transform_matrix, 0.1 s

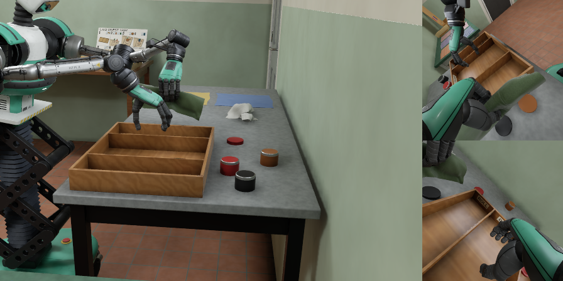R 563 -269 952, 0 5 -100, 96 27 1, 60, tips 15 9 124, 21 84 125, 4 84 125, -13 85 121, -28 87 110. L 560 -11 980, -7 13 -99, 10 99 12, 0, tips 17 -34 124, 22 -50 126, 4 -47 124, -13 -47 122, -28 -51 109. Base. Camera 826 -1501 1325, -6 95 -32, 100 7 3
right matrix: -0.268 0.964 0.000 0.563 0.962 0.267 0.054 -0.269 0.052 0.015 -0.999 0.952; gripper: 0.060; thumb: 0.015 0.009 0.124; index: 0.021 0.084 0.125; middle: 0.004 0.084 0.125; ring: -0.013 0.085 0.121; little: -0.028 0.087 0.110
left matrix: -0.993 0.097 -0.066 0.560 0.088 0.988 0.130 -0.011 0.078 0.124 -0.989 0.980; gripper: 0.000; thumb: 0.017 -0.034 0.124; index: 0.022 -0.050 0.126; middle: 0.004 -0.047 0.124; ring: -0.013 -0.047 0.122; little: -0.028 -0.051 0.109
base: 0.000 0.000 0.000

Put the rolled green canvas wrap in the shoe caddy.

right matrix: -0.268 0.964 0.000 0.563 0.962 0.267 0.055 -0.270 0.053 0.015 -0.998 0.952; index: 0.021 0.085 0.125; little: -0.028 0.086 0.109
left matrix: -0.993 0.097 -0.066 0.560 0.088 0.987 0.131 -0.012 0.078 0.125 -0.989 0.980; thumb: 0.016 -0.050 0.119; index: 0.020 -0.040 0.122; middle: 0.004 -0.046 0.123; ring: -0.013 -0.047 0.121; little: -0.028 -0.050 0.109
base: 0.000 -0.003 0.000
